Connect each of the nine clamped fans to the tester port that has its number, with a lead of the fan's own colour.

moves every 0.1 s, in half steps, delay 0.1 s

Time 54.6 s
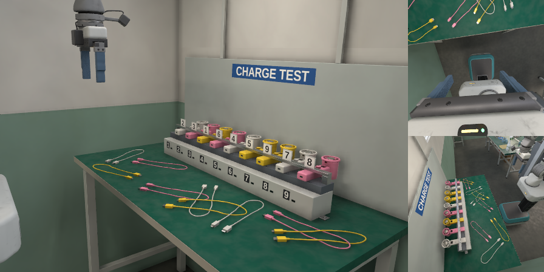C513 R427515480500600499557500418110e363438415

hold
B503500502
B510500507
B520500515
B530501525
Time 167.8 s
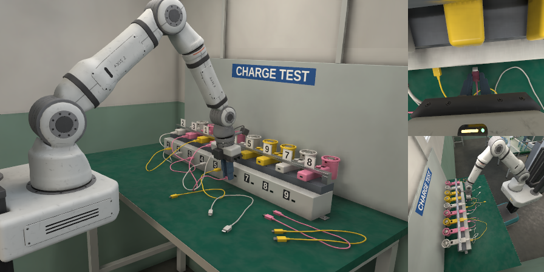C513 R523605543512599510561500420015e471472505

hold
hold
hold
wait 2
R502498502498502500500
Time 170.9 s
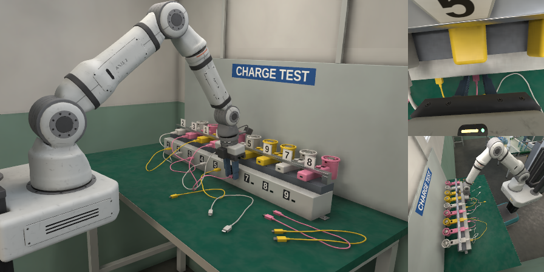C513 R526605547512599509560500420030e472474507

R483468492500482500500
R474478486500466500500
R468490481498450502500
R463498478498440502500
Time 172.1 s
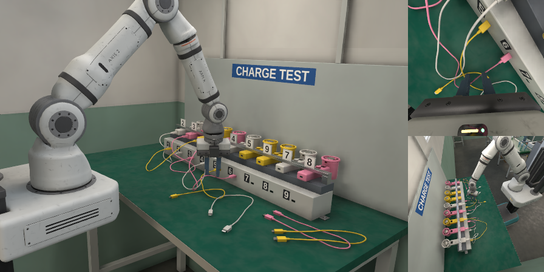C513 R507600536499599512599500512026e465464500

R459504478496434499500
R458502480498434500500
R461502478498434500500
R461502478498434500500
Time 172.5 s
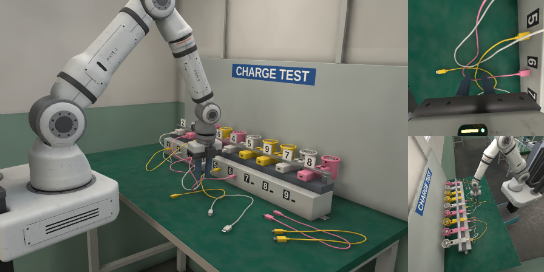C513 R498600532494599509582500557026e463462499

R460502480498434498500
R458502480498434498500
R458502480498434498500
R461502478498434498500
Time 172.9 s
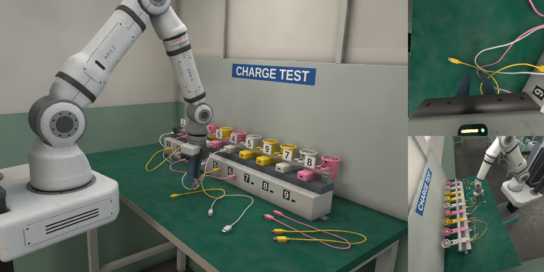C513 R490601528492600504547500589026e460460499

R461502478500434498500
R461502478500434500500
R460504480500436500500
R464506483498438498500
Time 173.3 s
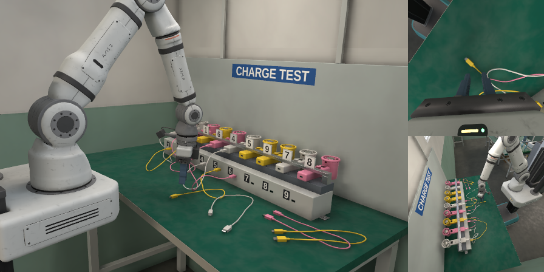C513 R483601524492600501506500600026e457458499

R474512486500444498500
R485518492500452498500
R494518497500466500500
R498514500500478500500
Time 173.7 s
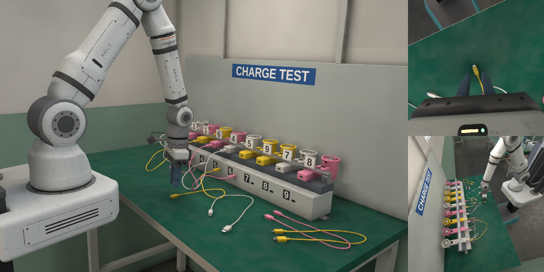C513 R476603520493600498464500593026e456458501

R500506500500490500500
hold
R500500500500500500500
hold
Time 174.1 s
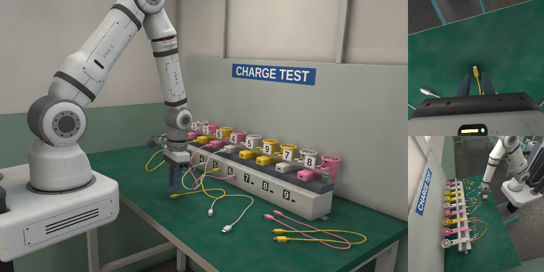C513 R476605520494600496451500587026e457459502

hold
R502510502
R502520502500502500500
R502530502500504500500
R502532502
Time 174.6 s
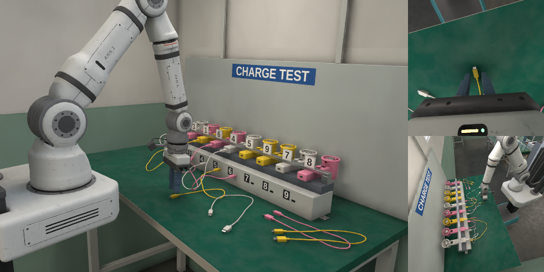C513 R476608521494600497452500588026e458461503

R500530502
R502522502
R500512500
hold
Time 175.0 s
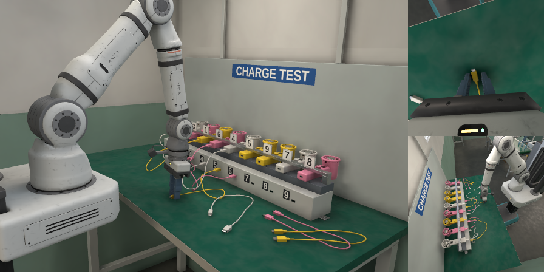C513 R476614521494600497453500588026e462465507

R500502498500500500474
hold
hold
hold
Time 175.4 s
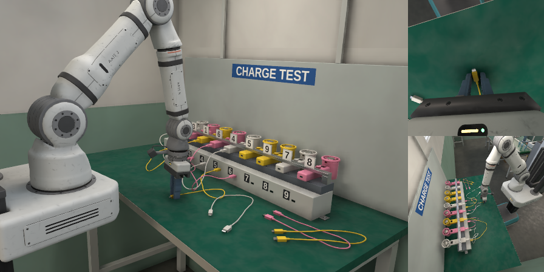C513 R476614521494600497453500588020e462465507

hold
R498502502
hold
hold
R498490500500504500500
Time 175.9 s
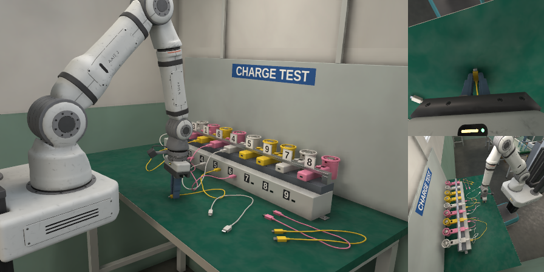C513 R476614521494600497453500588011e462465507

R500474500500510500500
R502452502500520500500
R506440503500530500500
R519448509500546500500
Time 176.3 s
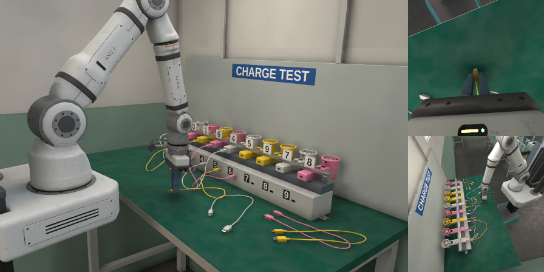C513 R476609521494600497460500591011e459461504

R532464515500558500500
R540478520500564500500
R539484522500564500500
R540486520500564500500
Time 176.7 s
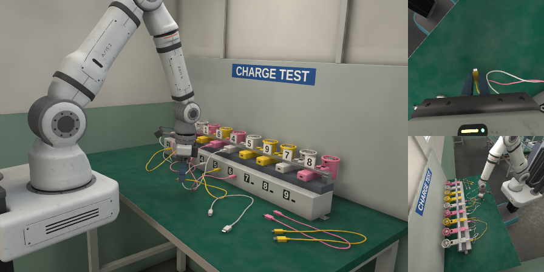C513 R483600524493600500503500600011e456457499

R542486520500566498500
R541486522500566498500
R539486522500566498500
R542486520500566500500
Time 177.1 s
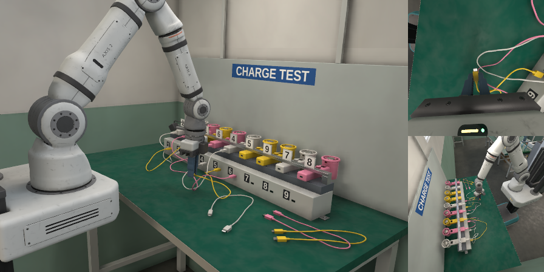C513 R491597529495600502548500588011e458458498

R542486520500566500500
R542486520500564500500
R539486522500564498500
R540486520500566498500
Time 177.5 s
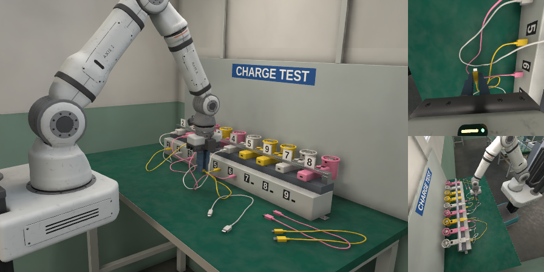C513 R500594533497600504583500556011e460459498

R542486520500566500500
R542486520500566500500
R542486520500566500500
R540486520500566500500
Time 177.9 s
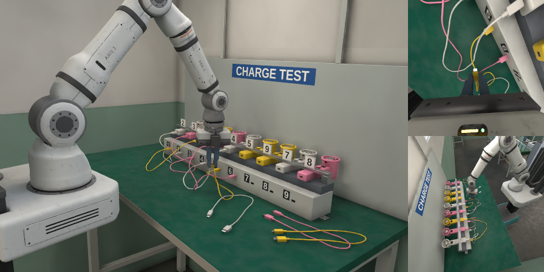C513 R509592537500600505599500512011e461461499

R539486522500566500500
R541486522500566500500
R541486522500566500500
R540486520500564500500
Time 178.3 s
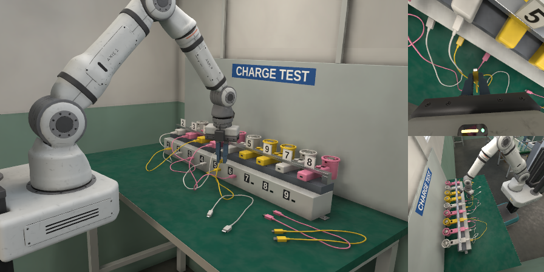C513 R517589542502600504594500465011e464463501

R540486520500562500500
R537490522500554500500
R533496521500544500500
R526500518500532500500
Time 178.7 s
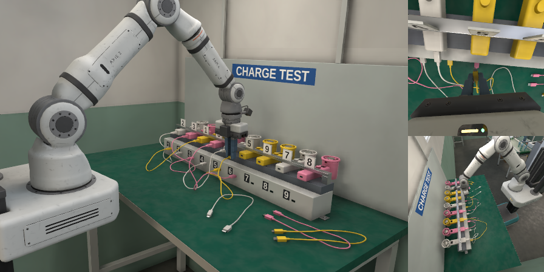C513 R525587546503600502571500430011e467466502

R518500513502520500500
R509502507
R504500503500502500500
hold
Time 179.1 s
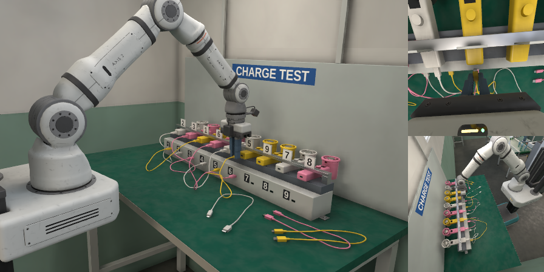C513 R528587548503600503562500422011e469469504

hold
hold
hold
hold
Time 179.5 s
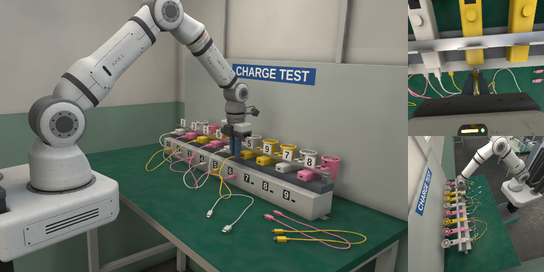C513 R529587549503600502562500422011e469469504

hold
hold
R504500503500502498500
R507500505
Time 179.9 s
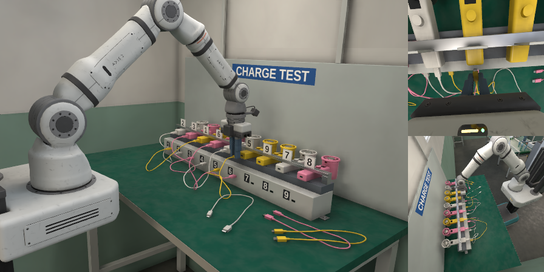C513 R529587549503600502562500422011e469469504

R509502505
R509500505
R507500505
R509500507502500498500
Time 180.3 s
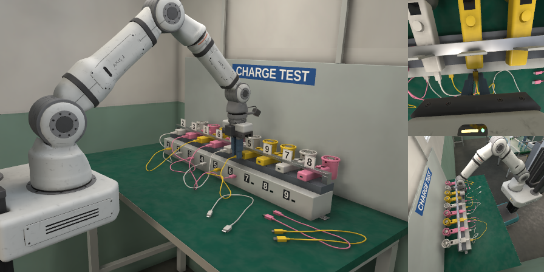C513 R530587550504600502561499421011e470470505

R513498510503500496500
R516498512503500494500
R520498515
R522498517505500495500
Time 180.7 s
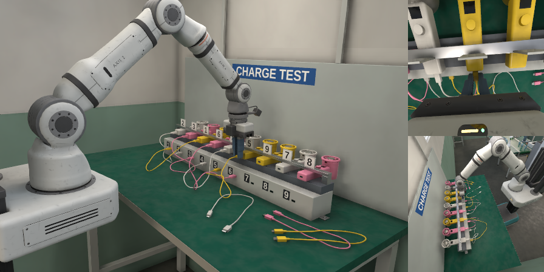C513 R532587551505600502561499421011e470471505

R518498515
hold
hold
hold
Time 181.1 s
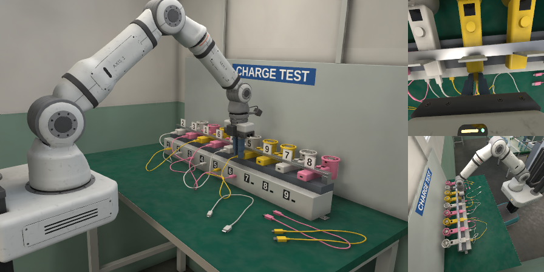C513 R532587551504600502561499421011e471472506

R513498510505500497500
R505498505502500498500
R502498502
R500498500500500498500
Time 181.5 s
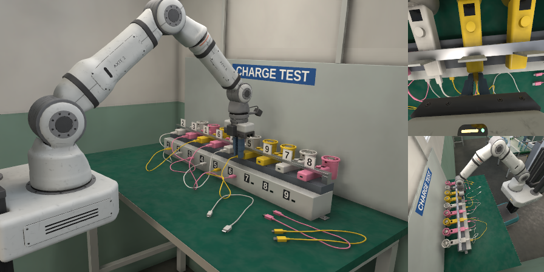C513 R532587551504600503561500421011e471472506

R498498500
hold
hold
R498498500500500500515
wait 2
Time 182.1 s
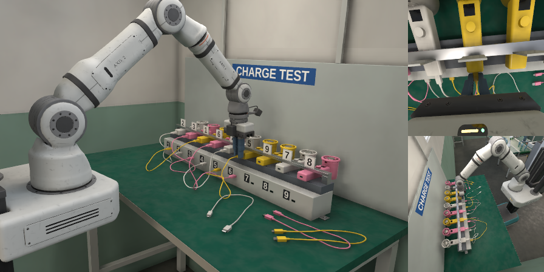C513 R532587551505600503561499421011e470471505

hold
hold
hold
R498492498500500500504
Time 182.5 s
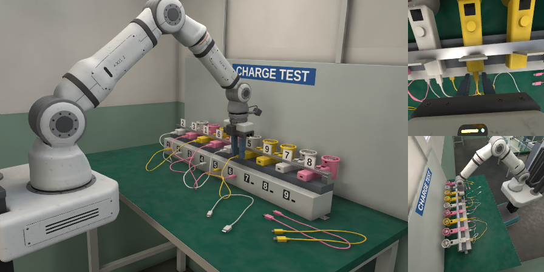C513 R532587551504600503561499421026e470471505

R496478497
R494470487500506500500
R492470475500520500500
R492480458502536500500
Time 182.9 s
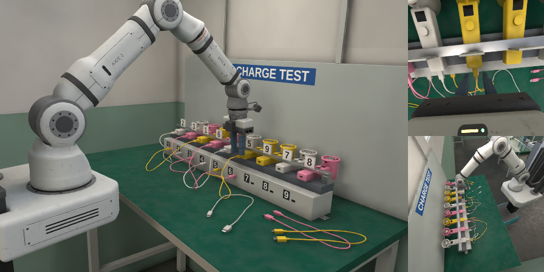C513 R531583550505600502560499420030e468469504

R490494444502550498500
R491506436500558498500
R490512432500562498500
R490514432500562498500
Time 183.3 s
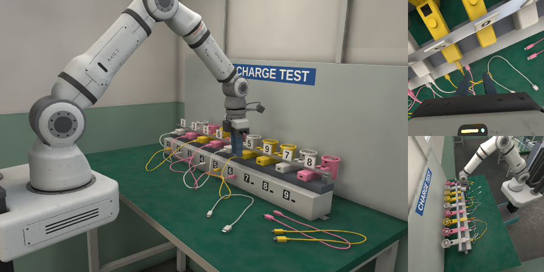C513 R529582538507600501525500403030e466463498

R490516430500564498500
R490518432500564498500
R489520434500564498500
R489518434498562498500
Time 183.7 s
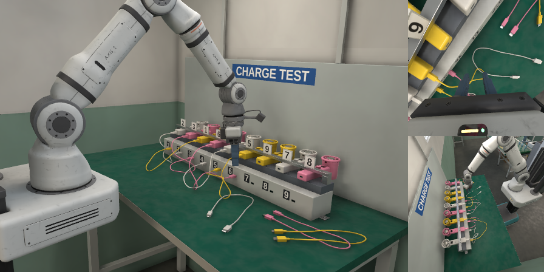C513 R526586523508600498480500402030e465460493

R490518432498564498500
R490518432498564498500
R490520432498564498500
R489520434498564498500
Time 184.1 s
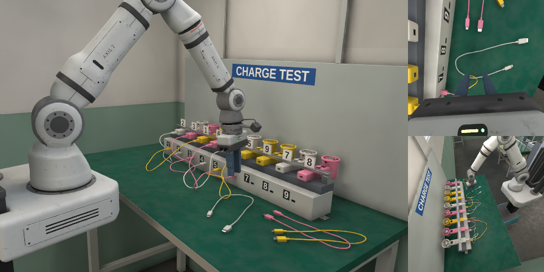C513 R524589509508599493438500421030e466459488

R489518434498564498500
R490518432496564499500
R490520432496562499500
R490520432496562499500
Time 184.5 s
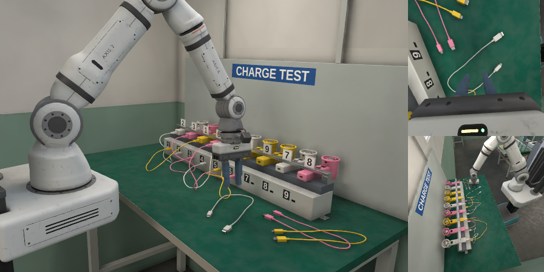C513 R522593495505599488410500457030e468459483

R490518432498564500500
R490518432498564500500
R489520434496564499500
R489520434496562499500
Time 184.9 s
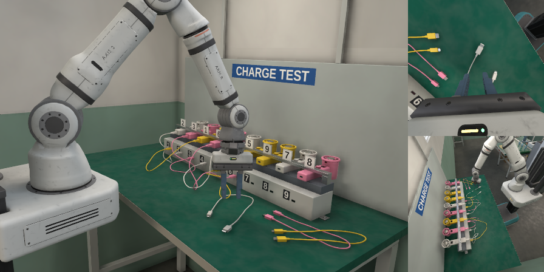C513 R520597483500599486400499496030e472460478

R491518436496560499500
R492518446498554502500
R493522463498546502500
R497522479498536500500
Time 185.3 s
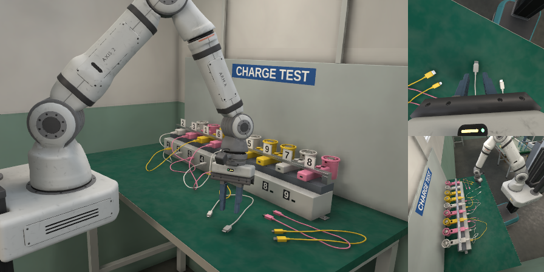C513 R518602469493599485409499542030e476462471

R499520492498524500500
R500514498500514500500
R500506500
hold
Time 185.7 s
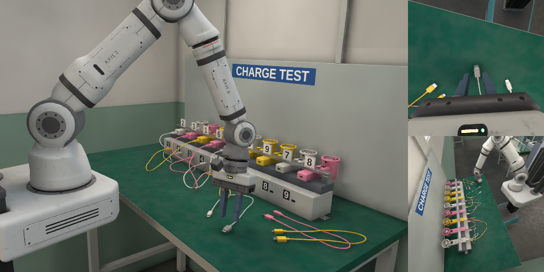C513 R517605468490598486417500555030e479465470

hold
R500510502500498500500
R499522506
R499530506500498500500
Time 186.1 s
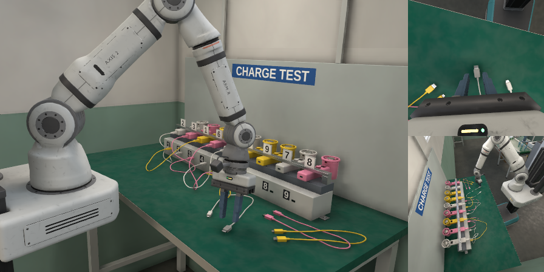C513 R517607468490599486417500555030e480466470

R499532506500496500500
R499530504
R500522502
R500512500
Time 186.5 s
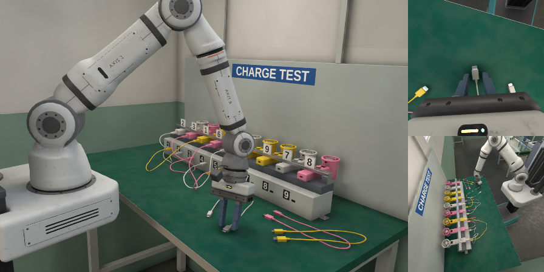C513 R517613469490598486416500554030e484470472

hold
hold
R500502500500500500470
hold
hold
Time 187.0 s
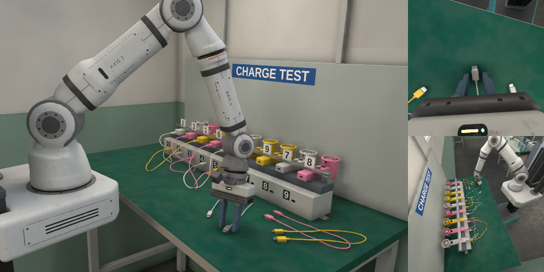C513 R517613469490599486416500554030e484471472

hold
hold
R500502498
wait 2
R500490498498496500500
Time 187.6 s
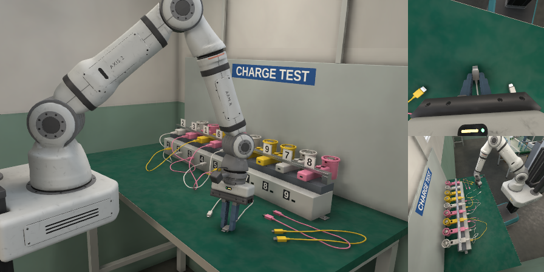C513 R517613469490599486416499554015e484471472

R500476498498488500500
R501460504500474500500
R502456512500462500500
R506468527500450500500
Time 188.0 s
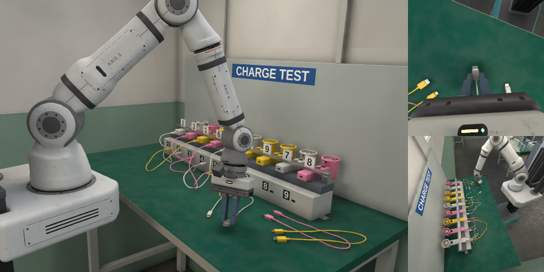C513 R517609469492598485411500546015e481468472

R510486542500440500500
R513498548500436500500
R515500551500434500500
R513498550500434500500
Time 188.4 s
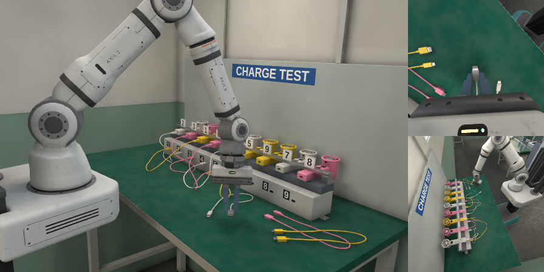C513 R520605478500598483400500501015e477465477

R513498550502434500500
R513498550502434500500
R513498548500434500500
R513498550500434498500
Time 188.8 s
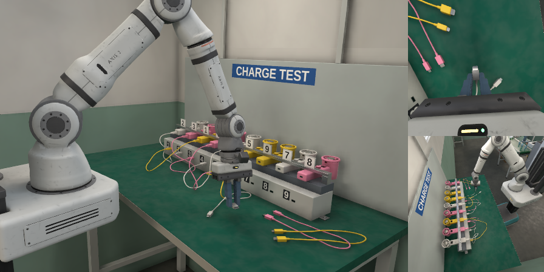C513 R522605488507599485411500454015e476465482

R513500548502434500500
R513500548502434500500
R513498548500434500500
R513498550500434500500
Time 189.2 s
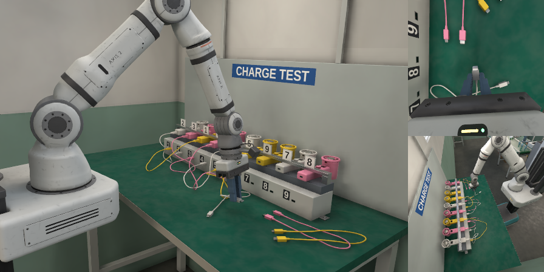C513 R525605498513599491442500418015e475466486

R513498550500434500500
R513498548500434500500
R513498548500432500500
R513498550500432500500
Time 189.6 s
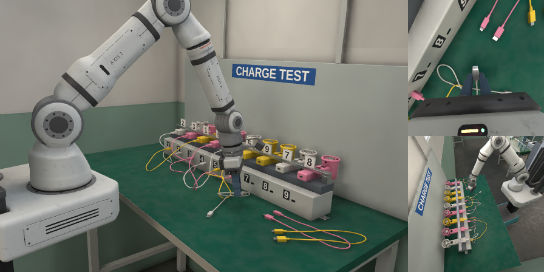C513 R528604509516599498486500401015e475467490

R513498550500434500500
R513498548500434500500
R514500546500436500500
R516500541500444500500
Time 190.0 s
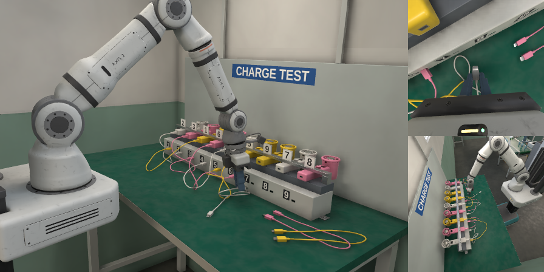C513 R531604519515599505533500406015e475469493

R519502535500454500500
R521502525500468500500
R518502517500480500500
hold
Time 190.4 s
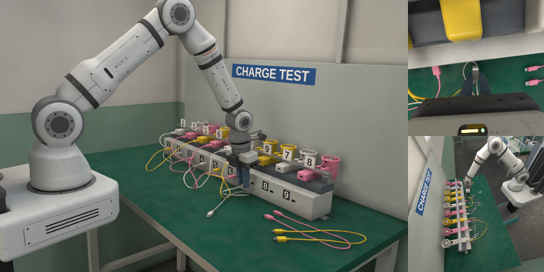C513 R535605526512599509559500419015e478472495

R502502502
R500500500
R500500500500498500500
hold
hold
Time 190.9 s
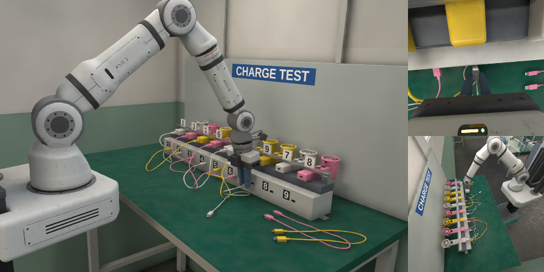C513 R536605526512599510561500421015e478473495

hold
R502498502498500500500
R505498505498498500500
R507498507
R509500507
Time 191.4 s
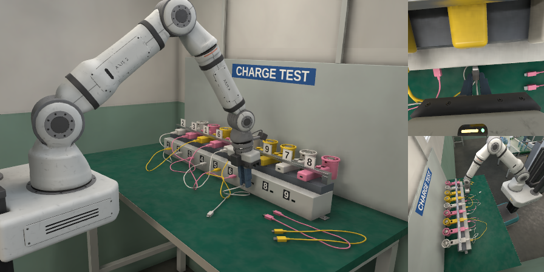C513 R536605527512599509562499422015e478473496

R509500507
R509500507500500498500
R513498510
R518498515503500496500
